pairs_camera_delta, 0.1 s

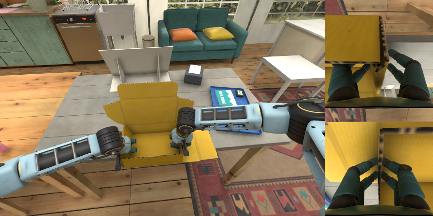R 79 163 661, -1 56 83, -100 7 -6, 0, tips 18 -7 130, 19 7 130, -19 8 131, -19 -7 131. L -168 176 635, -4 36 93, -100 6 -7, 44, tips 19 27 131, 19 -33 131, -19 -28 131, -19 27 131. Base. Head -6 46. Camera 1390, 0 -69 -72

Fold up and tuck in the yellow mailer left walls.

R: position x=+0 y=+1 z=+1 rotation rx=+0.2 ry=+0.0 rz=+0.0 thumb thumb_x=+0 thumb_y=+7 thumb_z=-3 index index_x=+0 index_y=-13 index_z=-6 middle middle_x=+0 middle_y=-10 middle_z=-5 ring ring_x=+0 ring_y=+10 ring_z=-5 | L: position x=+1 y=+6 z=+7 rotation rx=-13.8 ry=+1.3 rz=-0.5 grip=-4 thumb thumb_x=+0 thumb_y=-3 thumb_z=+0 index index_x=+0 index_y=+2 index_z=+0 middle middle_x=+0 middle_y=+1 middle_z=-1 ring ring_x=+0 ring_y=-2 ring_z=+1 | base forward=+0 left=+0 turn_left=+0.0
